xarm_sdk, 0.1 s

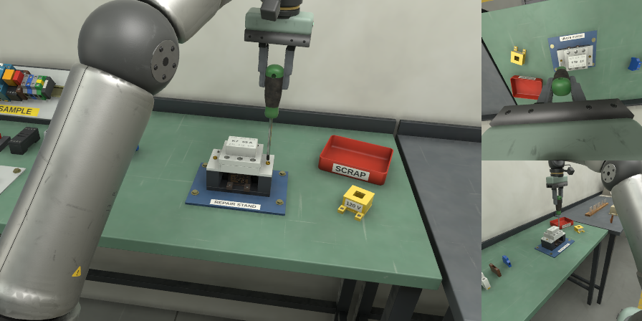R 575 -234 244, 0 0 -100, 5 100 0, 31. Camera -161 -262 535, 84 9 -54, 14 -99 4
arm.set_servo_cartesian([575.0, -234.3, 243.8, 179.9, 0.1, 176.9])
arm.set_gripper_position(239)

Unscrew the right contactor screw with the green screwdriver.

arm.set_servo_cartesian([576.4, -234.2, 243.8, 179.9, 0.1, 147.4])
arm.set_gripper_position(171)
